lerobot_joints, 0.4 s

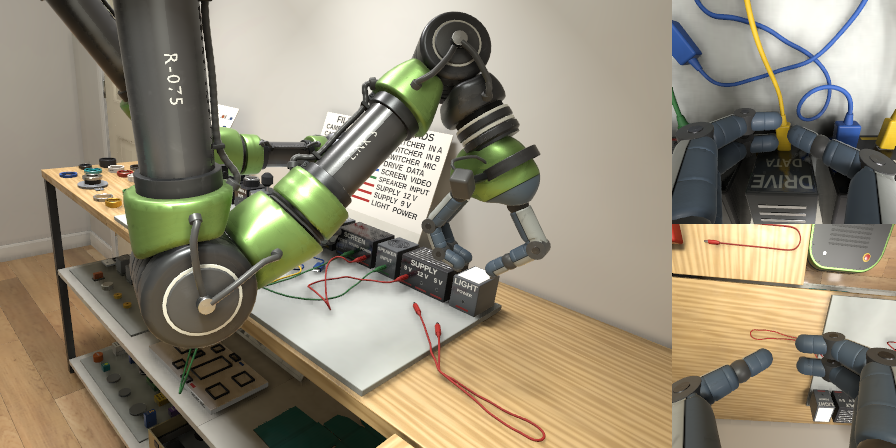R joints 16 -3 138 -38 -109 -137, 373 -370 231, 0 0 -100, -18 98 0, 20, tips 0 -19 130, 12 18 131, -12 18 131. L joints -12 28 60 -37 -91 -85, 632 167 29, 0 -5 -100, 13 99 -5, 6, tips 0 12 128, 12 -10 130, -12 -12 130. Torso joints 727. Base. Camera -96 -604 447, 67 66 -33, 72 -69 7
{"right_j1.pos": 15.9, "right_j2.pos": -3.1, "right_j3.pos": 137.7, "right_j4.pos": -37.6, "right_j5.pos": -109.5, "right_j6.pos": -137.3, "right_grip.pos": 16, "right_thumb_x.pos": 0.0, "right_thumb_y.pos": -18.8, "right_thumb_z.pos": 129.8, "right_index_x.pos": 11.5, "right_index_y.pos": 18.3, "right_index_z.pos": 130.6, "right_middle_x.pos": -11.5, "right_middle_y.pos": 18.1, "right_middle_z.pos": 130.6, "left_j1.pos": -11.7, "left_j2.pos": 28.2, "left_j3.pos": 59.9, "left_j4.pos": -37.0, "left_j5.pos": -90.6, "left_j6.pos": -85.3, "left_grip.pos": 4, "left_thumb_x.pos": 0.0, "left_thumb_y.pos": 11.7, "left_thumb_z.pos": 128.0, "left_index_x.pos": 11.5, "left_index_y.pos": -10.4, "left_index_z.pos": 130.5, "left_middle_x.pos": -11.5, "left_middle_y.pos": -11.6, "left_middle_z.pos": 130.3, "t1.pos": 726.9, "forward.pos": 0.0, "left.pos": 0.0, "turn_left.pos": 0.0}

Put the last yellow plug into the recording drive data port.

{"right_j1.pos": 16.0, "right_j2.pos": -3.2, "right_j3.pos": 137.9, "right_j4.pos": -37.6, "right_j5.pos": -109.5, "right_j6.pos": -137.3, "right_grip.pos": 16, "right_thumb_x.pos": 0.0, "right_thumb_y.pos": -19.4, "right_thumb_z.pos": 130.1, "right_index_x.pos": 11.5, "right_index_y.pos": 18.2, "right_index_z.pos": 130.7, "right_middle_x.pos": -11.5, "right_middle_y.pos": 18.4, "right_middle_z.pos": 131.0, "left_j1.pos": -11.7, "left_j2.pos": 28.3, "left_j3.pos": 59.8, "left_j4.pos": -37.0, "left_j5.pos": -90.7, "left_j6.pos": -85.3, "left_grip.pos": 5, "left_thumb_x.pos": 0.0, "left_thumb_y.pos": 14.1, "left_thumb_z.pos": 127.4, "left_index_x.pos": 11.5, "left_index_y.pos": -12.9, "left_index_z.pos": 129.4, "left_middle_x.pos": -11.5, "left_middle_y.pos": -13.5, "left_middle_z.pos": 129.5, "t1.pos": 726.9, "forward.pos": -0.3, "left.pos": 0.0, "turn_left.pos": 0.0}
